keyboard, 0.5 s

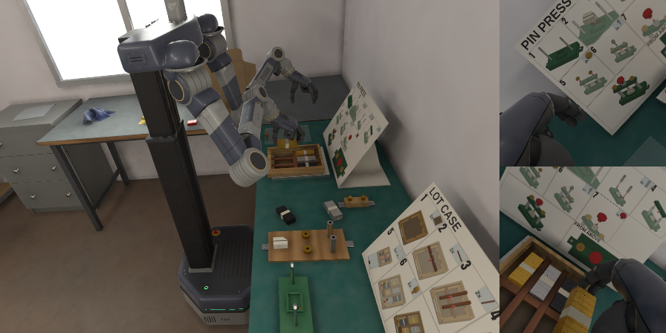R 73 628 1073, -5 99 11, 100 5 1, 74, tips 15 3 125, 24 92 126, 6 92 125, -10 43 56, -22 42 51. L 181 601 1377, 4 100 -1, -95 5 30, 83, tips 15 2 124, 24 -96 126, 6 -96 125, -10 -40 66, -22 -39 60. Base. Camera 782, -7 56 82, 99 12 0

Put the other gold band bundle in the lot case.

R> a12 f78 w53 i1 e3 j1 x15 L> w1 x1
